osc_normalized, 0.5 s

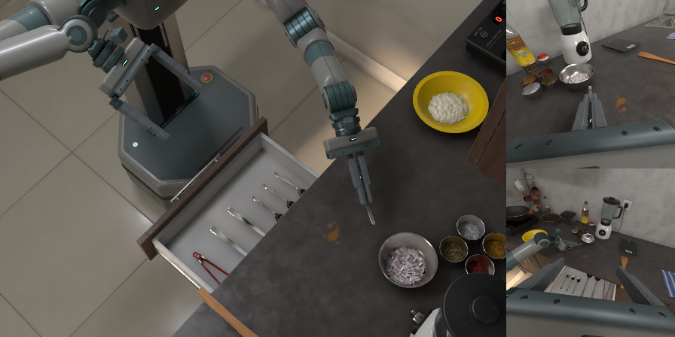R 505 -317 521, 80 20 -56, 24 -97 0, 128. L 871 -99 216, 72 -46 -52, -54 -84 0, 5. Camera 1178 -721 1688, -35 30 -89, 74 67 -6

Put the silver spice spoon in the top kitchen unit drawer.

[0.000, 0.000, 0.000, 0.000, 0.000, 0.000, -1.00, -0.331, -0.184, -0.013, 0.018, 0.032, 0.175, 1.00]
